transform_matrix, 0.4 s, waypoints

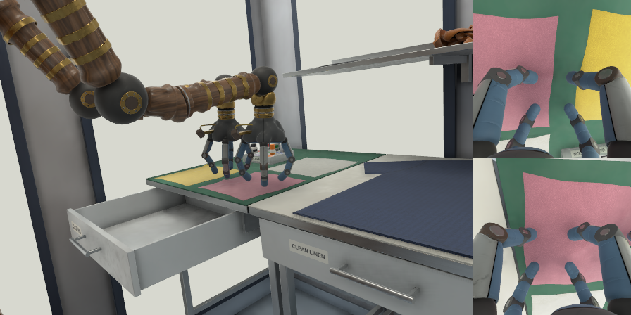R 704 -121 839, 0 11 -99, 71 70 8, 78, tips 0 -49 179, 49 0 179, 0 49 179, -49 0 178. L 717 74 839, 0 11 -99, -71 70 8, 74, tips 0 47 179, 47 0 179, 0 -47 179, -47 0 179. Base. Camera 1 -883 1083, 61 77 -17, 77 -63 -11
right matrix: -0.705 0.709 -0.002 0.704 0.704 0.701 0.115 -0.121 0.083 0.080 -0.993 0.839; gripper: 0.078; thumb: 0.000 -0.049 0.179; index: 0.049 0.000 0.179; middle: 0.000 0.049 0.179; ring: -0.049 0.000 0.178
left matrix: -0.707 -0.707 0.000 0.717 -0.703 0.702 0.115 0.074 -0.081 0.081 -0.993 0.839; gripper: 0.074; thumb: 0.000 0.047 0.179; index: 0.047 0.000 0.179; middle: 0.000 -0.047 0.179; ring: -0.047 0.000 0.179
base: 0.000 0.000 0.000

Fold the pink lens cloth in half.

right matrix: -0.705 0.709 -0.002 0.703 0.704 0.701 0.112 -0.117 0.081 0.078 -0.994 0.839; gripper: 0.094; thumb: 0.000 -0.059 0.179; index: 0.058 0.000 0.179; middle: 0.000 0.059 0.179; ring: -0.059 0.000 0.178
left matrix: -0.707 -0.708 0.003 0.717 -0.703 0.703 0.112 0.079 -0.081 0.077 -0.994 0.839; gripper: 0.087; thumb: 0.000 0.055 0.179; index: 0.055 0.000 0.179; middle: 0.000 -0.055 0.179; ring: -0.055 0.000 0.179
